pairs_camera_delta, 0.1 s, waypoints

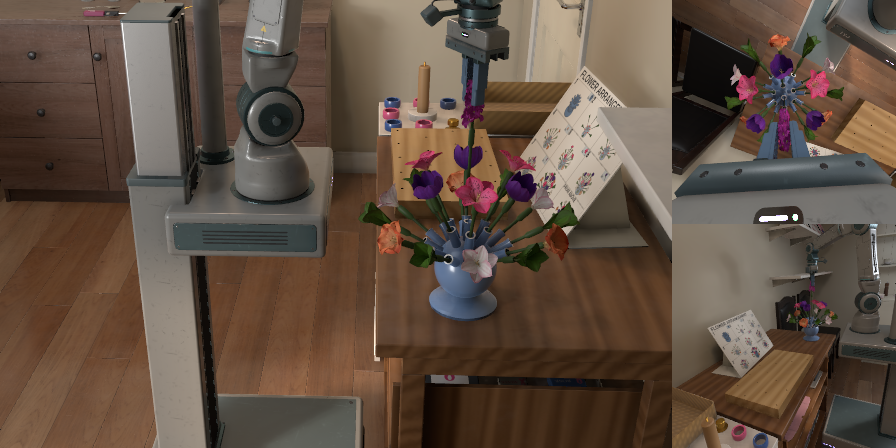R 229 -214 1491, 1 89 45, -47 -39 79, 15. Base. Camera 889, 0 -89 -45

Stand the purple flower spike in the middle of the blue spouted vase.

position x=+7 y=+9 z=+6 grip=-8 | base forward=+0 left=+0 turn_left=+0.0
